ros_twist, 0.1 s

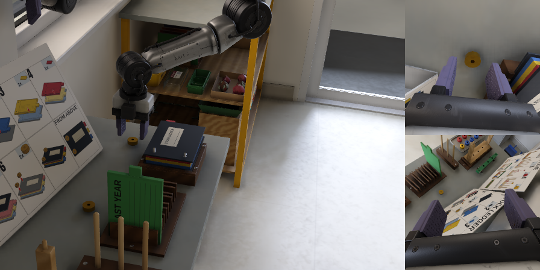R 434 -201 417, 71 42 -57, 68 -61 40, 94. L 209 -16 42, 2 -1 -100, 2 100 -1, 48. Base. Camera 1425 349 794, -85 -13 -51, -19 98 7

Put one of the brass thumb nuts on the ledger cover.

right_twist: {linear: {x: 0.000, y: 0.000, z: 0.000}, angular: {x: 0.00, y: 0.00, z: 0.00}}
right_gripper: {position: 0.094}
left_twist: {linear: {x: -0.004, y: -0.002, z: -0.009}, angular: {x: 0.02, y: 0.00, z: 0.09}}
left_gripper: {position: 0.048}
cmd_vel: {linear: {x: 0.000, y: 0.000}, angular: {z: 0.00}}
